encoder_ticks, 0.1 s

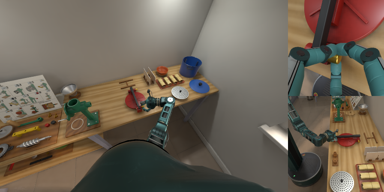R joints 38 28 66 80 -105 75, 539 -105 63, 41 52 -75, -11 -79 -61, 8, tips 0 -5 150, 5 3 150, -22 13 151. Torso joints 712. Base. Camera 103 -20 750, 60 -13 -79, -22 -98 0
2481,2362,2801,2960,848,2903,8,0,-5,150,5,3,150,-22,13,151,712,0,0,2048

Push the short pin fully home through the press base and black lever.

2476,2357,2808,2959,851,2912,11,0,9,141,-14,-8,135,-1,0,140,712,0,0,2048
